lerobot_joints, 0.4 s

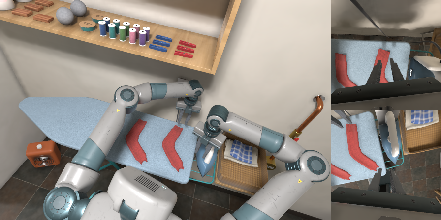R joints 116 41 -91 121 -66 93 -79, 471 -172 1049, 0 0 -100, -36 -93 -1, 30. L joints 107 0 -104 60 -70 89 -112, 693 -48 973, -1 5 -100, 18 -98 -6, 30. Torso joints 612. Base. Camera -81 -56 1844, 69 10 -72, 27 -96 11
{"right_j1.pos": 116.0, "right_j2.pos": 41.2, "right_j3.pos": -91.4, "right_j4.pos": 121.1, "right_j5.pos": -65.6, "right_j6.pos": 93.1, "right_j7.pos": -78.6, "right_grip.pos": 24, "left_j1.pos": 106.7, "left_j2.pos": -0.3, "left_j3.pos": -104.4, "left_j4.pos": 59.7, "left_j5.pos": -69.6, "left_j6.pos": 89.3, "left_j7.pos": -112.3, "left_grip.pos": 24, "t1.pos": 611.9, "forward.pos": 0.0, "left.pos": 0.0, "turn_left.pos": 0.0}

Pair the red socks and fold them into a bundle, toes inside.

{"right_j1.pos": 105.8, "right_j2.pos": 32.6, "right_j3.pos": -90.8, "right_j4.pos": 117.0, "right_j5.pos": -74.1, "right_j6.pos": 87.6, "right_j7.pos": -101.9, "right_grip.pos": 24, "left_j1.pos": 106.6, "left_j2.pos": -0.7, "left_j3.pos": -104.4, "left_j4.pos": 59.0, "left_j5.pos": -69.7, "left_j6.pos": 89.3, "left_j7.pos": -112.6, "left_grip.pos": 24, "t1.pos": 611.4, "forward.pos": 0.0, "left.pos": 0.2, "turn_left.pos": 0.0}
